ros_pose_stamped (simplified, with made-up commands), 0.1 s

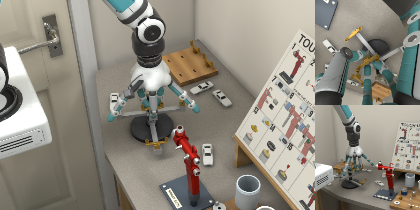R 439 -42 128, 0 -1 -100, 31 95 -1, 26, tips 0 -21 147, 109 -35 133, 12 17 147, -12 17 146, -109 -35 133. Base. Camera 68 -989 1030, 28 70 -66, 91 -41 -4
pose: {position: {x: 0.4390, y: -0.0416, z: 0.1279}, orientation: {x: -0.159, y: -0.987, z: 0.004, w: 0.002}}
gripper: {position: 0.0258}
thumb: {thumb_x: 0.0000, thumb_y: -0.0210, thumb_z: 0.1469}
index: {index_x: 0.1088, index_y: -0.0352, index_z: 0.1328}
middle: {middle_x: 0.0125, middle_y: 0.0168, middle_z: 0.1468}
ring: {ring_x: -0.0120, ring_y: 0.0171, ring_z: 0.1465}
little: {little_x: -0.1090, little_y: -0.0354, little_z: 0.1326}
base: {forward: 0.0000, left: 0.0000, turn_left: 0.000}

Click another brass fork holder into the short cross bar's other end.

pose: {position: {x: 0.4388, y: -0.0414, z: 0.1330}, orientation: {x: -0.159, y: -0.987, z: 0.004, w: 0.002}}
thumb: {thumb_x: 0.0000, thumb_y: -0.0204, thumb_z: 0.1465}
index: {index_x: 0.1122, index_y: -0.0367, index_z: 0.1297}
middle: {middle_x: 0.0128, middle_y: 0.0161, middle_z: 0.1462}
ring: {ring_x: -0.0122, ring_y: 0.0170, ring_z: 0.1468}
little: {little_x: -0.1121, little_y: -0.0364, little_z: 0.1301}
base: {forward: 0.0001, left: -0.0001, turn_left: 0.000}
